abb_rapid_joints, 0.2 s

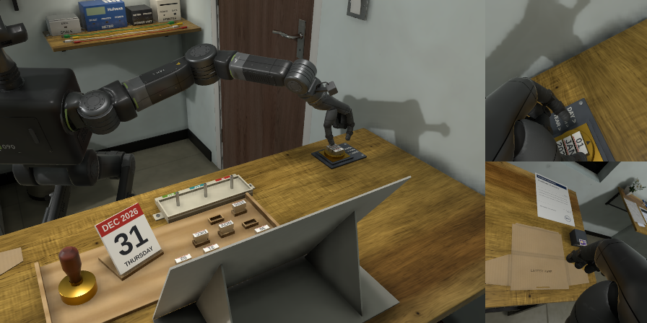R joints 157 13 -81 84 -78 103 -106, 435 20 1144, 0 0 -100, 100 0 0, 96, tips 15 -12 123, 21 106 124, 4 106 125, -13 107 122, -28 104 102. L joints 77 124 -71 63 77 -64 73, 88 899 891, 20 14 -97, 51 -86 -2, 28, tips 16 -17 124, 16 -75 126, 7 -44 66, -10 -42 58, -22 -41 53. Torso joints 110. Base. Camera 1170 647 1475, -85 -2 -52, -2 100 0
T_ROB_R: MoveAbsJ [157.2,12.5,-81.0,83.8,-77.6,103.0,-106.2], vmax, fine, tool0;
T_ROB_R: g_MoveTo 96.0;
T_ROB_R: Set_thumb [14.9,-12.0,123.1];
T_ROB_R: Set_index [21.1,105.6,124.2];
T_ROB_R: Set_middle [3.9,106.3,125.3];
T_ROB_R: Set_ring [-12.5,106.7,121.6];
T_ROB_R: Set_little [-28.2,104.3,102.2];
T_ROB_L: MoveAbsJ [76.5,124.4,-70.6,62.6,77.2,-64.4,73.4], vmax, fine, tool0;
T_ROB_L: g_MoveTo 27.5;
T_ROB_L: Set_thumb [16.0,-16.9,124.5];
T_ROB_L: Set_index [16.0,-74.8,125.8];
T_ROB_L: Set_middle [6.8,-44.0,65.9];
T_ROB_L: Set_ring [-10.2,-42.4,58.2];
T_ROB_L: Set_little [-22.1,-40.6,52.6];
Set_torso [110.2];
Set_base [0.0,0.0,0.0];

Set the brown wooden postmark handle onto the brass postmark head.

T_ROB_L: MoveAbsJ [76.1,124.3,-69.7,62.2,77.3,-64.9,73.0], vmax, fine, tool0;
T_ROB_L: g_MoveTo 30.9;
T_ROB_L: Set_thumb [15.0,-14.8,124.5];
T_ROB_L: Set_index [14.9,-78.5,125.8];
T_ROB_L: Set_middle [5.8,-43.0,72.9];
T_ROB_L: Set_ring [-10.3,-41.8,60.6];
T_ROB_L: Set_little [-21.1,-39.6,57.6];
Set_base [0.2,0.1,0.0];
